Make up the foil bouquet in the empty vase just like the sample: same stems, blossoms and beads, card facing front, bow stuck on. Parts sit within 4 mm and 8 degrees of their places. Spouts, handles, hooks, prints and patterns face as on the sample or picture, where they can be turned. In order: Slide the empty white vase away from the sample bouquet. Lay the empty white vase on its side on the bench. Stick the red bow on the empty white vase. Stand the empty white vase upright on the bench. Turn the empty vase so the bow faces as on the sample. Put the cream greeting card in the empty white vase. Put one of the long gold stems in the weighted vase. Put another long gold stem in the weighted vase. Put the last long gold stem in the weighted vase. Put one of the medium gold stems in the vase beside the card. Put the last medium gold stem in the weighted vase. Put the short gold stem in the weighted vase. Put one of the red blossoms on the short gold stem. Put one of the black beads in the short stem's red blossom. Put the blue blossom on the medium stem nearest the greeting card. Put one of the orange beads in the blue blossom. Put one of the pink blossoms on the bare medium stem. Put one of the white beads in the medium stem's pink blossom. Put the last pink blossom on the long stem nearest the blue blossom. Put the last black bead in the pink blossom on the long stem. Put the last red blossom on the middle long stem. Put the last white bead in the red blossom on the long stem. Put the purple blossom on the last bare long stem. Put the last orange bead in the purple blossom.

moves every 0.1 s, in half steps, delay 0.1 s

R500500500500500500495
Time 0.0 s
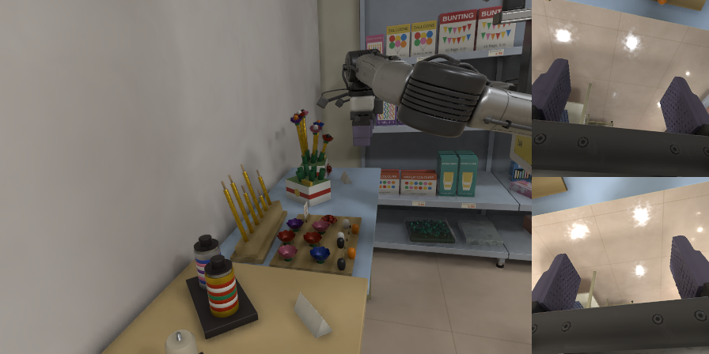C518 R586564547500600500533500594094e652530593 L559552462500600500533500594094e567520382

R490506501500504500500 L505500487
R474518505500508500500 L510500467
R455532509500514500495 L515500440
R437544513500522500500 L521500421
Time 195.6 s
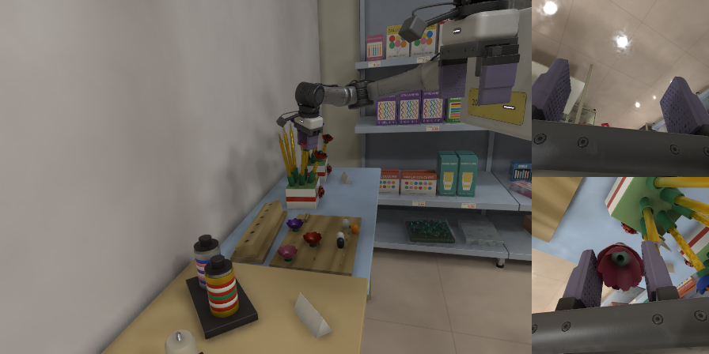C518 R531567543491597523448476582042e592532590 L576521377500600500498500600094e621500314

R499478538506496499500
R498506520504498500500
R499512508
hold
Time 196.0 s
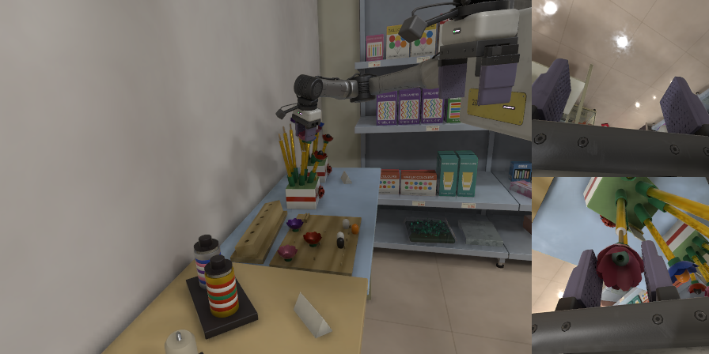C518 R531565548491596526446473580042e594530592 L576521377500600500498500600094e621500314

hold
hold
R500504500493494509500
R498508502486490518500
R500510504489494511500
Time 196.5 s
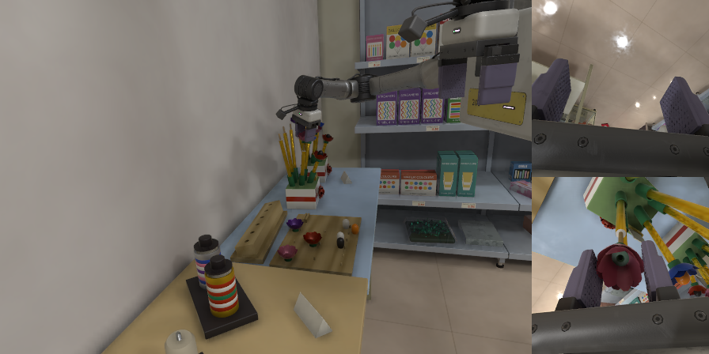C518 R530565549486596522445474579042e597530595 L576521377500600500498500600094e621500314

R500508504
R498506500
hold
hold
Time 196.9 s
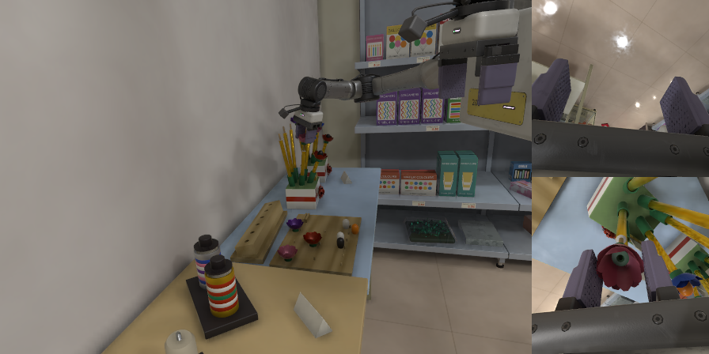C518 R530567549482597519445475579042e598531595 L576521377500600500498500600094e621500314

hold
R500506502500500502500
R500512504
hold
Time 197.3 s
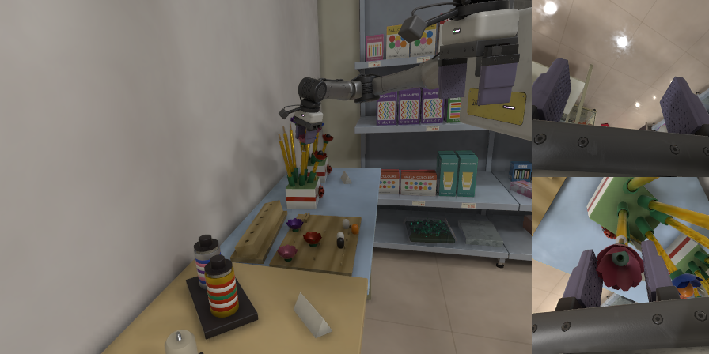C518 R530568549482596519445474579042e599531596 L576521377500600500498500600094e621500314

hold
R498502500
hold
R500502500500500502497
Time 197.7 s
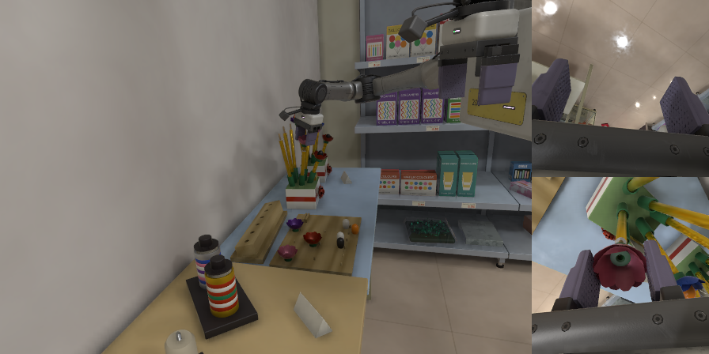C518 R530569550482596519445474579048e599531596 L576521377500600500498500600094e621500314

R500508502
R498518504
R499522506500500498497
R499520506
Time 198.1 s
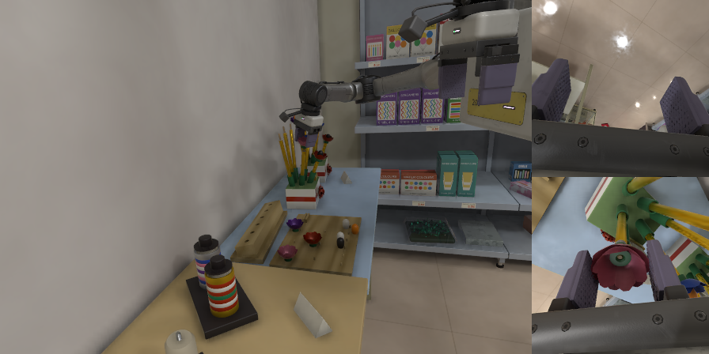C518 R530571550481596519445474579052e600532596 L576521377500600500498500600094e621500314

R498512504
R498504502500500502509
R500502500
hold
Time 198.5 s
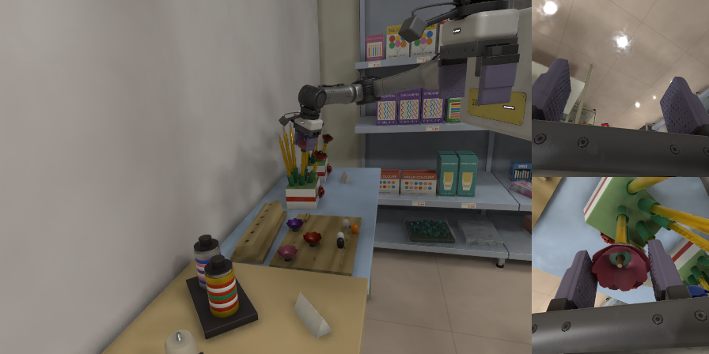C518 R530573551481596519445474579054e600533596 L576521377500600500498500600094e621500314

R500502500500500500514
hold
hold
hold
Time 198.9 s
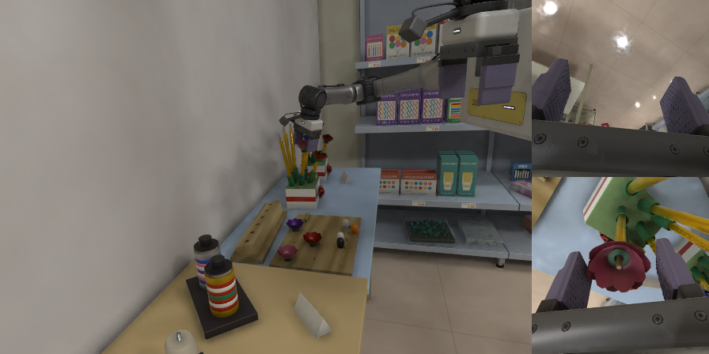C518 R530574551481596519445473579068e600533596 L576521377500600500498500600094e621500314

R500496498
R504480496
R511464489500498498497
R529460474500492496500
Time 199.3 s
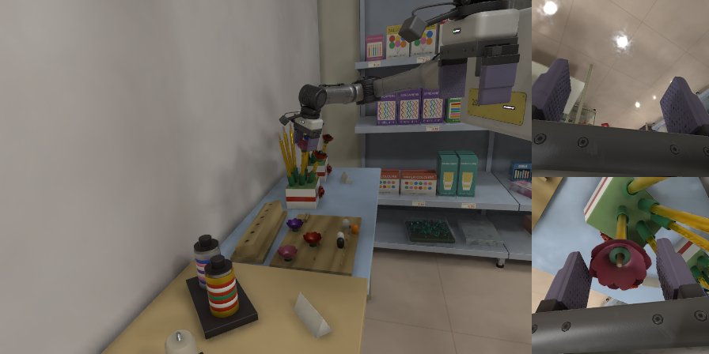C518 R530571550481596519445474579068e600532596 L576521377500600500498500600094e621500314

R547468454497482494500
R561490436497472492500
R566516426497466490500
R552552425495464489497
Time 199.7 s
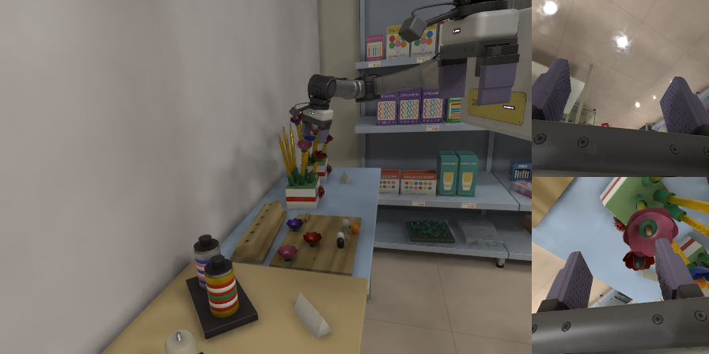C518 R540566541482597515434477572065e600531596 L576521377500600500498500600094e621500314

R534580430495466489500e482532480
R523592435497466488497
R517594440497466488500
R517596442495466491497
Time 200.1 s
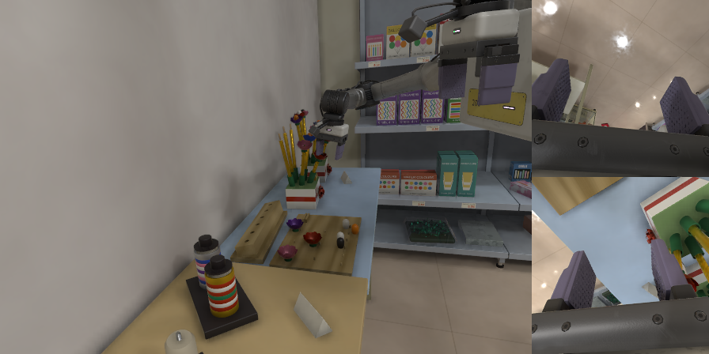C518 R549581526487599509416485552059e596538592 L576521377500600500498500600094e621501314

R517596442495468491500
R515596442497468490497
R515592440497468490500
R516584446495470493497
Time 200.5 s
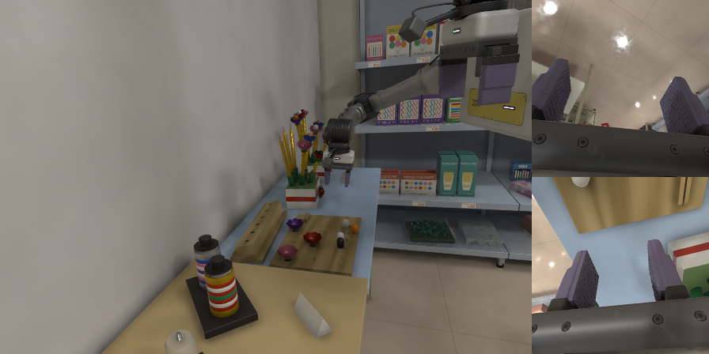C518 R553605511495600503404494527053e591552582 L576521377500600500498500600094e621501314

R513574454495474493500
R510556467497480494497
R507536477500486496500
R503516490500494498497
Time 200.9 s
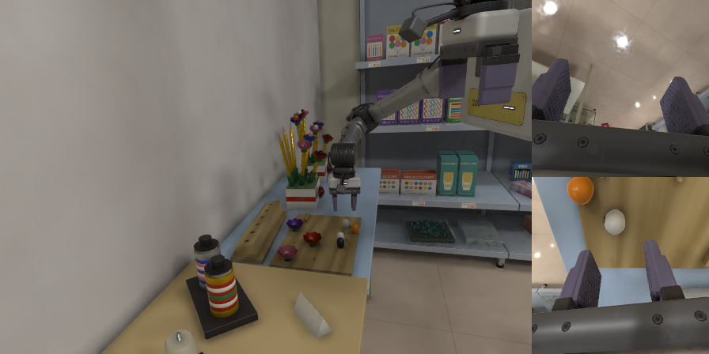C518 R556619502500600500400500509047e589559575 L576521377500600500498500600094e621501314

R500506498
R500500502500500500497
hold
R500500500500500500497
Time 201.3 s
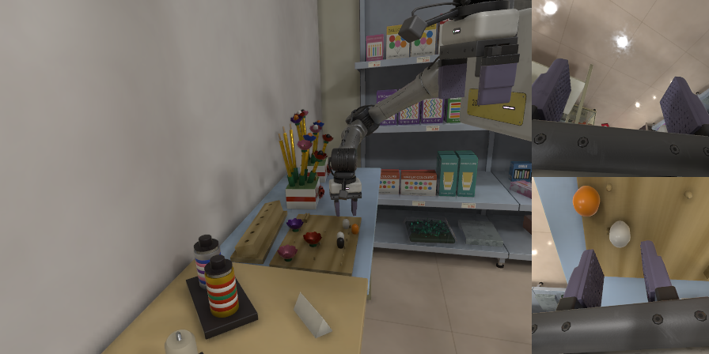C518 R556621502500600500400500507041e589559575 L576521377500600500498500600094e621501314

hold
R497506494
R496518486
R496526484
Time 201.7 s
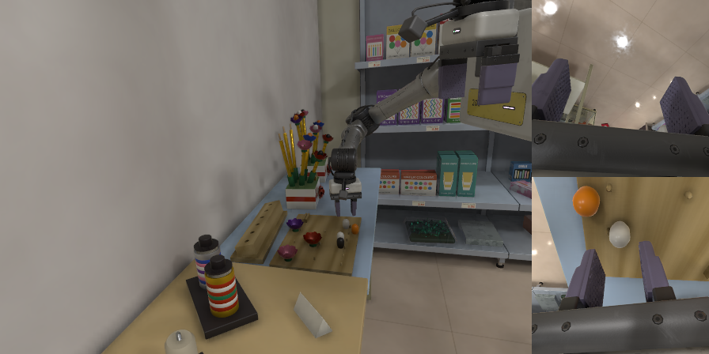C518 R556621501500600500400500507038e589560574 L576521377500600500498500600094e621501314

R499528490
R500520498
R500510500
hold
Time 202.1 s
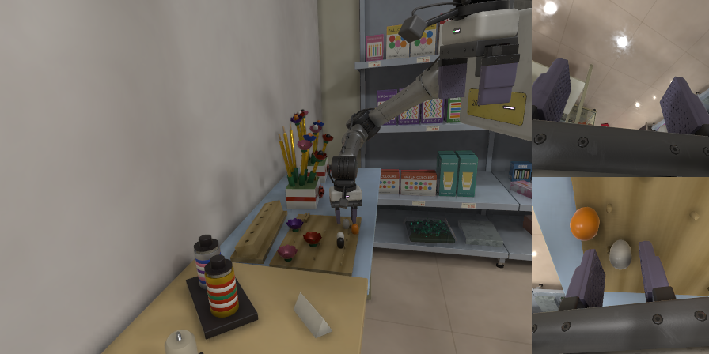C518 R555627499500600500400500507038e589563571 L576521377500600500498500600094e621501314

hold
R500500500500500502497
hold
hold
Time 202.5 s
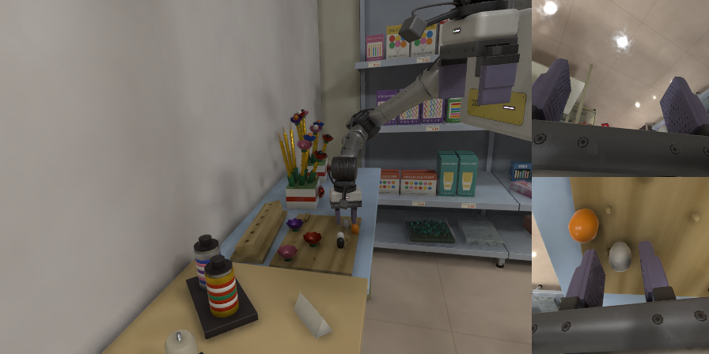C518 R555627499500600500400500507038e589563571 L576521377500600500498500600094e621501314

hold
R500500500500500500497
hold
R500500500500500500497
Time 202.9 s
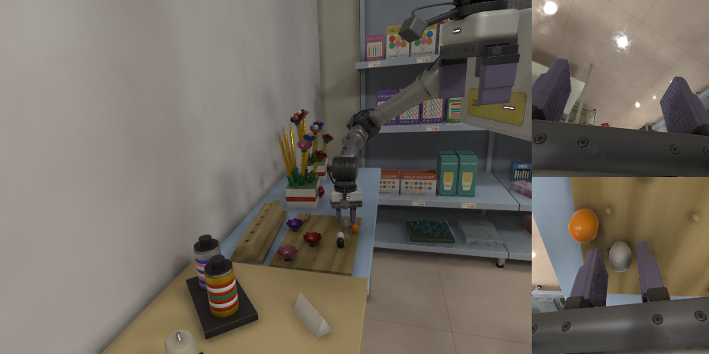C518 R555627499499600500400499507032e589563571 L576521377500600500498500600094e621501314

hold
R500500500500500500497
hold
R500500500500500500497
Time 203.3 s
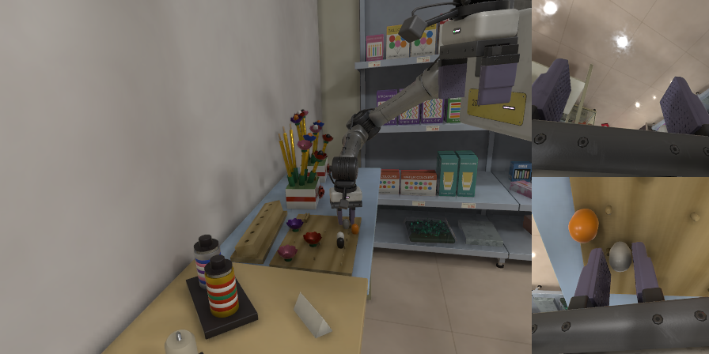C518 R555627499499600500400499507026e589563571 L576521377500600500498500600094e621501314

hold
R500498500500500500497
hold
R500500500500500500497
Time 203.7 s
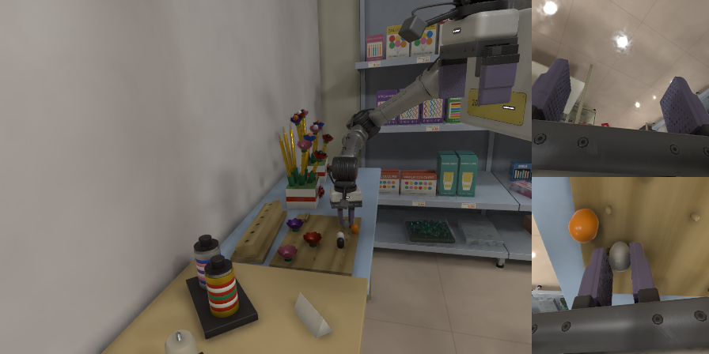C518 R555627499500600500400500507021e589563571 L576521377500600500498500600094e621501314

hold
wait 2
R500480500e495486505
R498456502e491474511
R491440513502502500500
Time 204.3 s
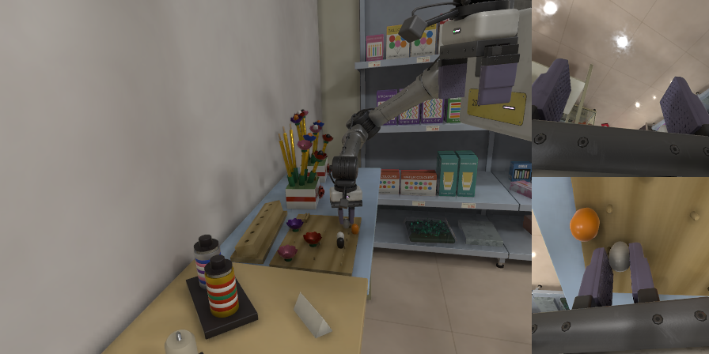C518 R555624499499600500400499507021e588560572 L576521377500600500498500600094e621500314

R487430526504502502500
R479420545506504503500
R473414560508504503500
R468410566510506503500
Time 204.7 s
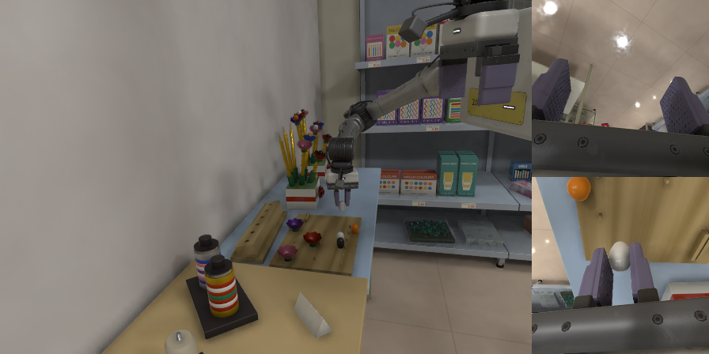C518 R552608506498600504400497510021e588550579 L576521377500600500498500600094e621500314

R467408564510506503500
R469408564511506505500
R470410566513506505500
R470410566512504503500
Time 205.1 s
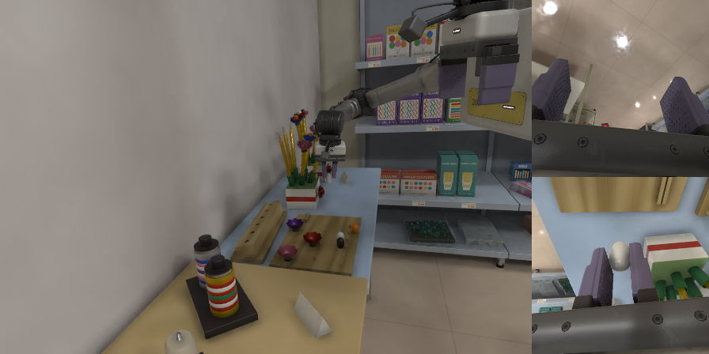C518 R544587521495599512401493514021e589539586 L576521377500600500498500600094e621500314

R468410566510504503500
R466410568511506505500
R466416570511506505500e508450517
R468436568510504503500
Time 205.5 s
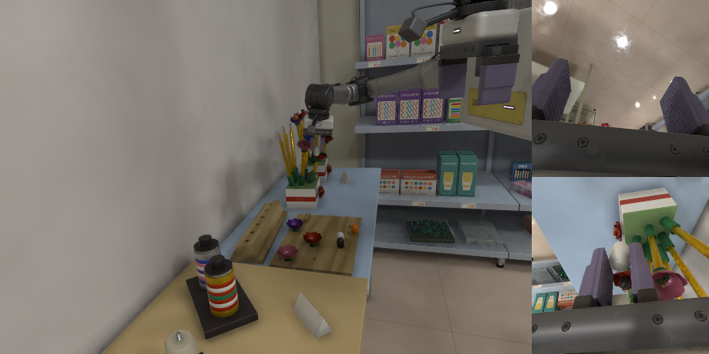C518 R537567536492598520402489517021e591528591 L576521377500600500498500600094e621500314

R469458564508504503500
R479490545506504503500
R489512525
R497514508
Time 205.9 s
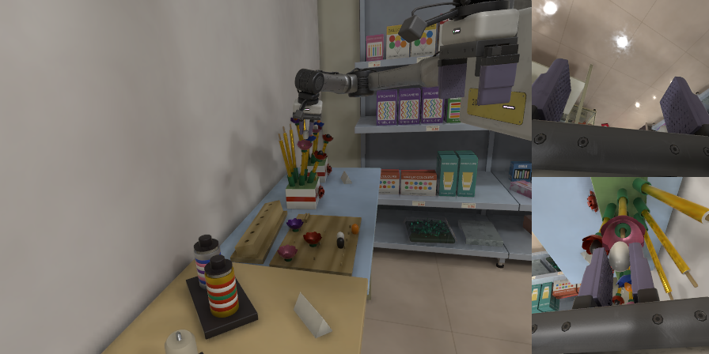C518 R531561547491596526403486519021e593525593 L576521377500600500498500600094e621500314

hold
hold
hold
R500508502
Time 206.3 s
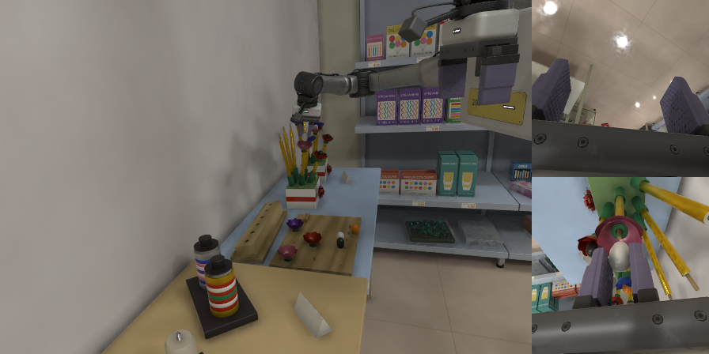C518 R531562548491596526403486519021e593525593 L576521377500600500498500600094e621500314

R500516504498498500500
R499520506
R499518506500500502500
R498516504
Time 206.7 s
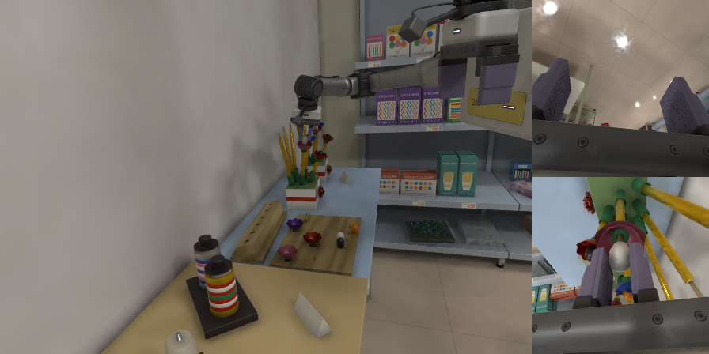C518 R531566549490596525403485518021e594527594 L576521377500600500498500600094e621500314

R498518504
R499518506
R499520506
R501526508
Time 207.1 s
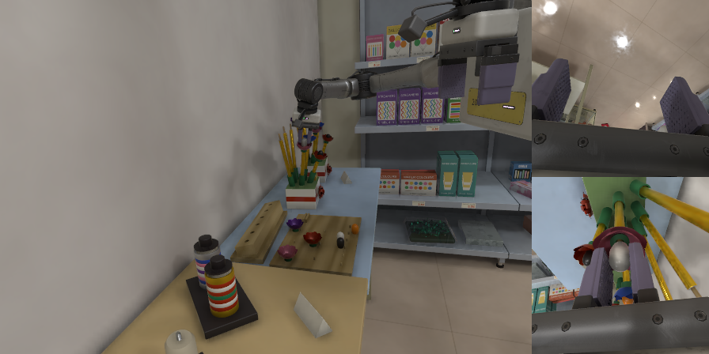C518 R530568550489596525403484518021e595528594 L576521377500600500498500600094e621500314

R501528508
R503524506
hold
hold
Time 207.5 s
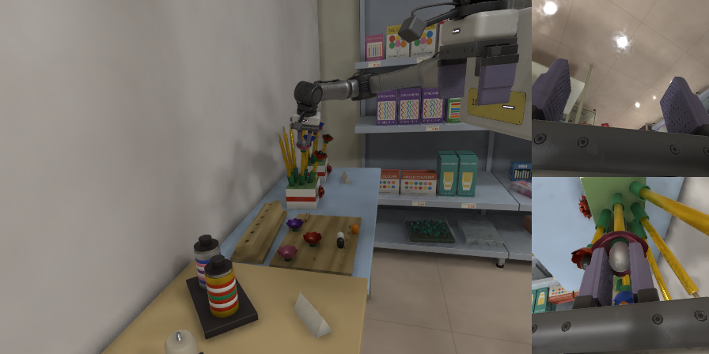C518 R530570550489596525403484518021e595528594 L576521377500600500498500600094e621500314

hold
R502500500500500500500
hold
hold
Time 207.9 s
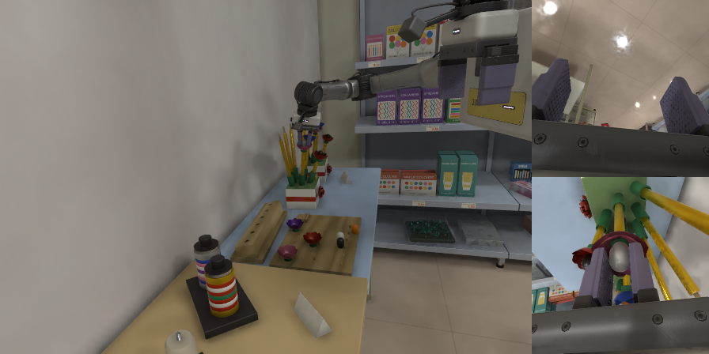C518 R530570550489596525403484518021e595528594 L576521377500600500498500600094e621500314

hold
R500502500500500500511
hold
hold
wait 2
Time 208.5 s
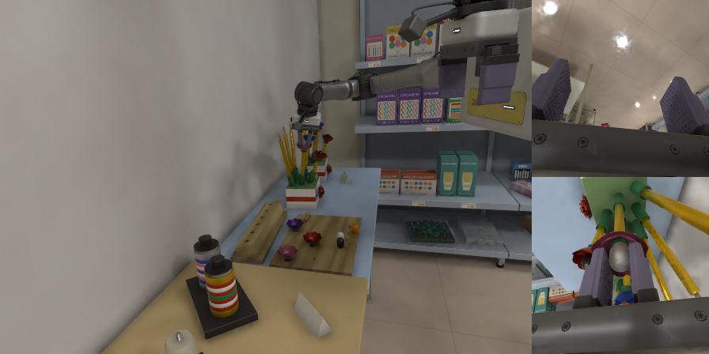C518 R530570550489596525403484518024e595528594 L576521377500600500498500600094e621500314

hold
R500500500
R502492496500500498500
R503482490500502498500
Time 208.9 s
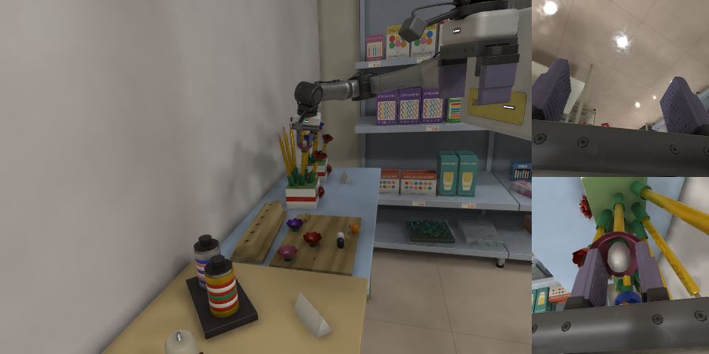C518 R530570550489596525403485518032e595528594 L576521377500600500498500600094e621500314

R494486462498510500500
R484502429494522501500
R477522404492532501500
R473538394490536503500
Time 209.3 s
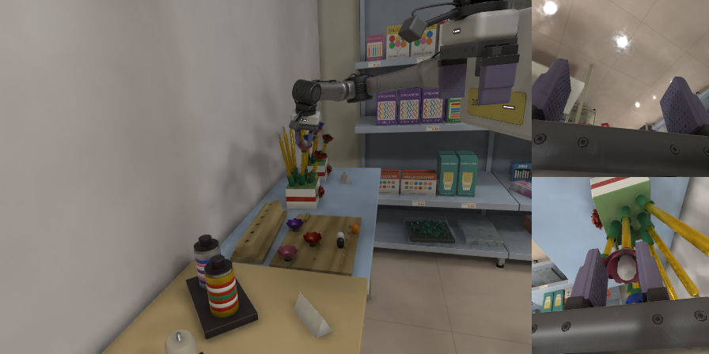C518 R528570536493597523407486533032e586531585 L576521377500600500498500600094e621500314

R471552395490538503500
R474564398490538501539
R474568400490538503500e457542425
R474568402490538503500
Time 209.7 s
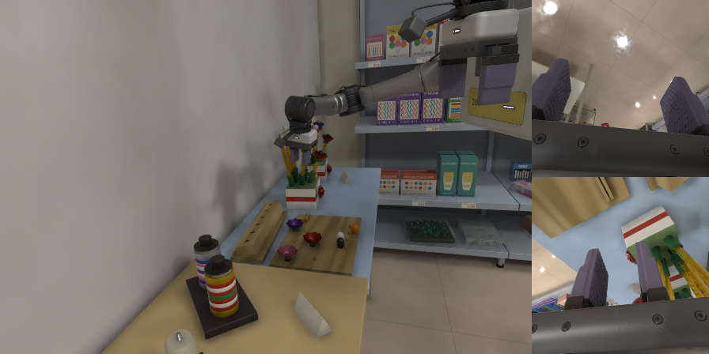C518 R522583513498598517421488560032e575541568 L576521377500600500498500600094e621500314

R474568402490536503500
R474568402490536503500
R474568400490538503500
R472568401490538503500
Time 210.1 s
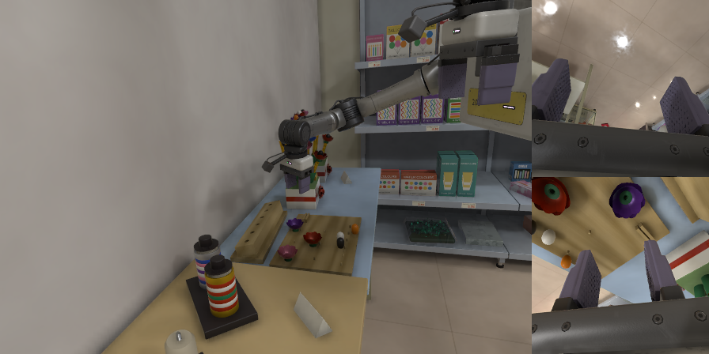C518 R517598491500599511442492581056e569551549 L576521377500600500498500600094e621500314

R472568403490538503500
R472568403490538503500
R473564407492534503500
R476558414492532503500
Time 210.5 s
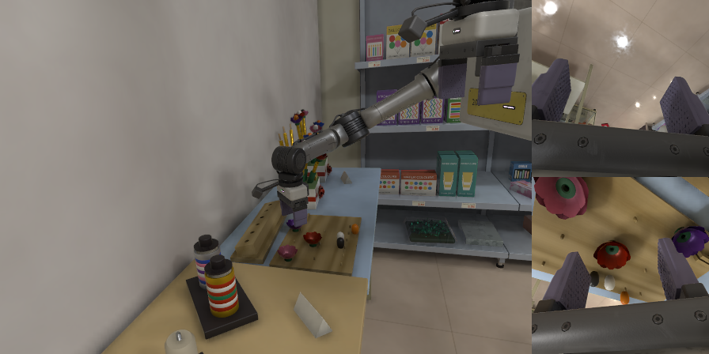C518 R512611472501600504464496593071e567557532 L576521377500600500498500600094e621500314

R480544434493526505500e499506424
R487532455495518505500
R491516479498510502500
R497506492
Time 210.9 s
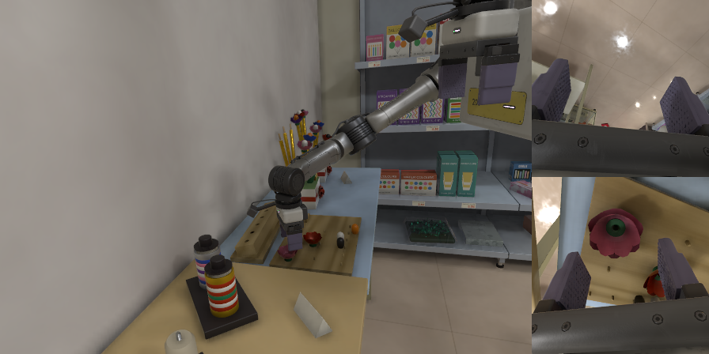C518 R509620459500600500481500598071e568559514 L576521377500600500498500600094e621500314

R498500500
R498500502
hold
R494508499
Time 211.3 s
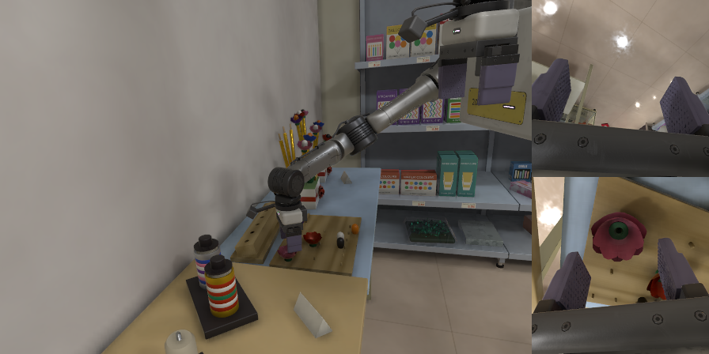C518 R508620458500600500482500598071e568559512 L576521377500600500498500600094e621500314

R486518500
R486524500
R490524499
R496524500
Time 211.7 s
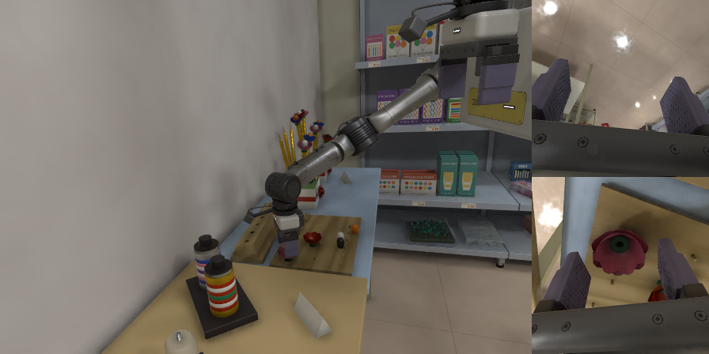C518 R506624458500600500482500598071e568559508 L576521377500600500498500600094e621500314

R500522500
R500514500
R500506500
hold
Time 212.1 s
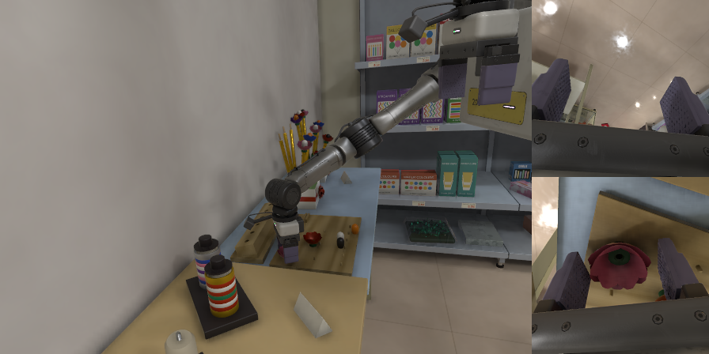C518 R506628458500600500481500598071e569559505 L576521377500600500498500600094e621500314

R500500500500500500497
R500500500500500500496
hold
R500498500500500500497
hold
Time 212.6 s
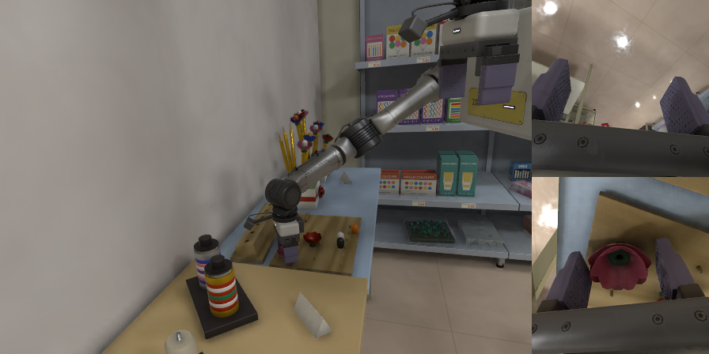C518 R506629458500600500481500598067e569559505 L576521377500600500498500600094e621500314

R498500500500500500497
hold
R500500498500500500497
hold
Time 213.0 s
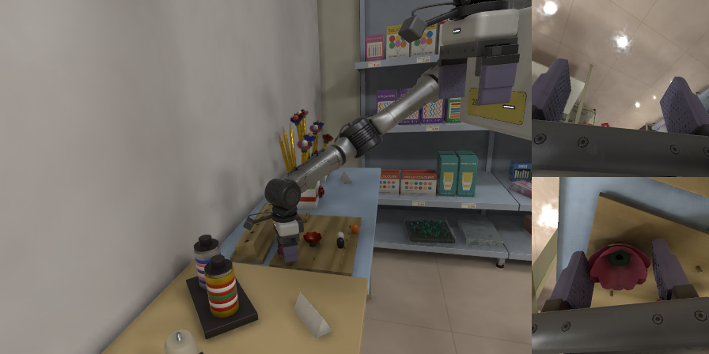C518 R505628458500600500481500598058e569559504 L576521377500600500498500600094e621500314

R500500500500500500497
hold
R500500500500500500497
hold
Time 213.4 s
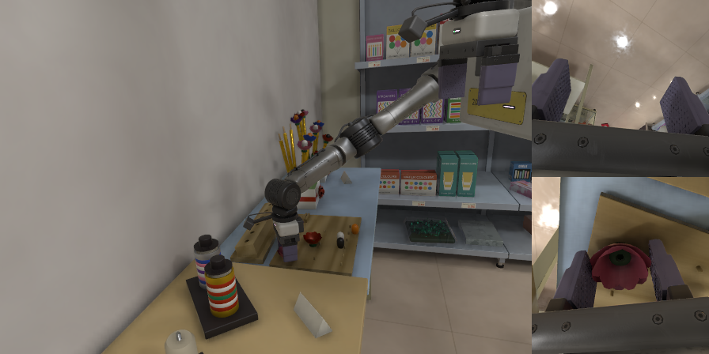C518 R505628458500600500481500598054e569559504 L576521377500600500498500600094e621500314

hold
R502502502500500500497
hold
hold
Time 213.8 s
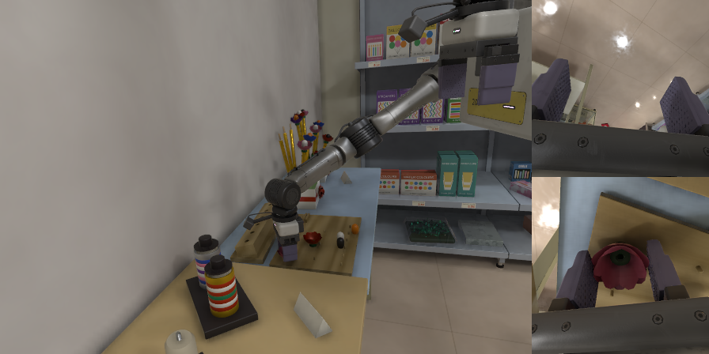C518 R505628458500600500481500598050e569559505 L576521377500600500498500600094e621500314

R500502500500500500497
hold
hold
R500478500500500500497
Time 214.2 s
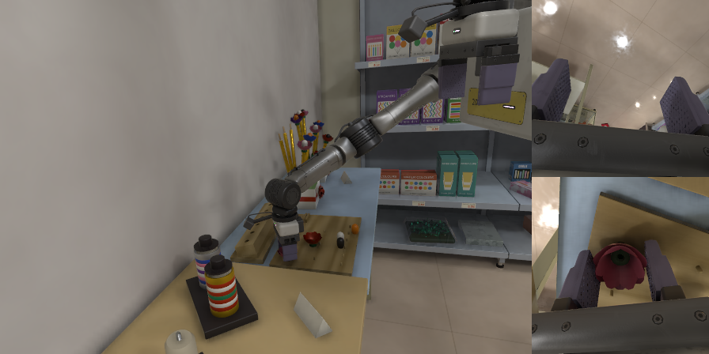C518 R505628458500600500481500598047e569559504 L576521377500600500498500600094e621500314

R502454504
R502436520498498500500
R508430537496498500497
R515424561496498500500e494486603
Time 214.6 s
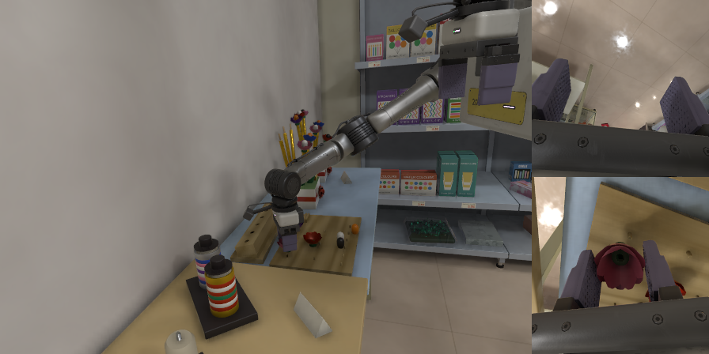C518 R506618461500600499481501598044e567558517 L576521377500600500498500600094e621500314

R521418578496498498500
R522416588494498499500
R524416588494498499500
R524416586494496499500
